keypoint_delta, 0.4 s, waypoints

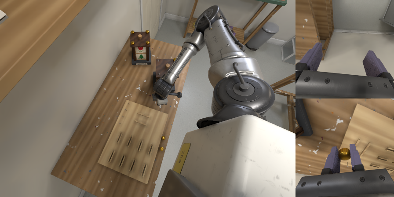R 73 678 252, 0 100 0, 18 0 -98, 25. L -346 567 -460, 0 100 0, -46 0 -89, 94. Base. Head -62 68. Camera 854, 0 93 37, 100 0 0

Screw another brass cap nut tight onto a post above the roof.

R487433616496500473505500530 L500500500 B500500500
